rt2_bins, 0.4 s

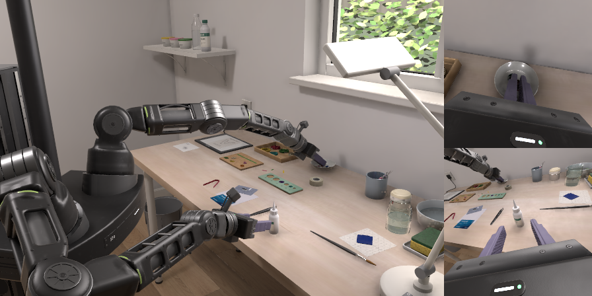R 503 119 79, 37 84 -39, 91 -41 0, 58. L 679 745 25, 58 50 -65, 65 -76 0, 7. Camera 653 -858 636, -22 92 -33, 97 23 -3

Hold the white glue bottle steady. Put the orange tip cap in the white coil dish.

0 128 128 128 128 128 128 120 128 128 129 128 128 128 238
